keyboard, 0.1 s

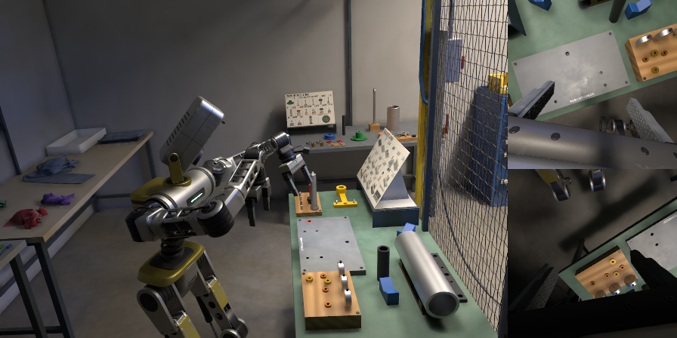R -42 658 1296, 0 100 0, 42 0 91, 110. L 133 677 1550, 37 92 -17, -55 7 -83, 110. Base. Camera 1775, -3 35 94, 100 10 0

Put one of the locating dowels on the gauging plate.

B 2 0 0.8
